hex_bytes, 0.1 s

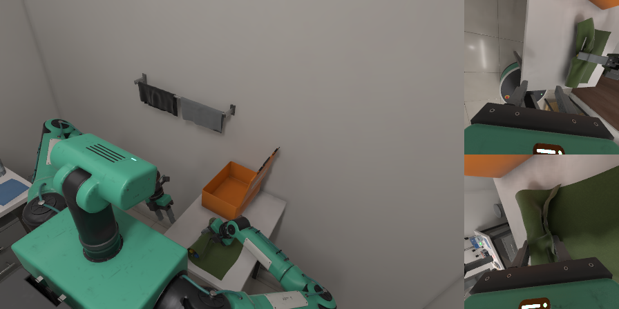R -1 1027 729, -56 77 31, 68 64 -37, 46. L -182 949 746, 33 93 -19, 81 -38 -45, 58. Base. Camera 1063, 6 61 79, 99 -10 0

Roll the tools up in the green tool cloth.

7FF8067F686B7FF8059BB80080080080080080078A800800800
